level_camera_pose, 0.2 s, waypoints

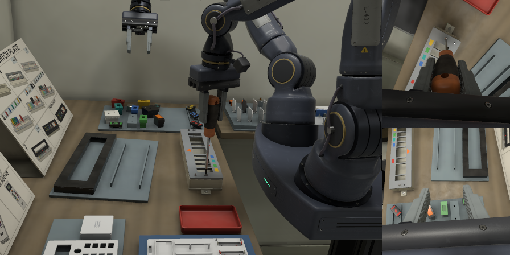R -145 264 1241, 6 75 -66, -100 0 -9, 49. L 71 333 876, 0 100 0, -88 0 -48, 33. Base. Camera 529, 3 38 92, 100 -7 0
R464566560506575434400500491049 L518583469500600500412500452033 B500500500

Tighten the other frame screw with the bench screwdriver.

L518584469500600500412500452000
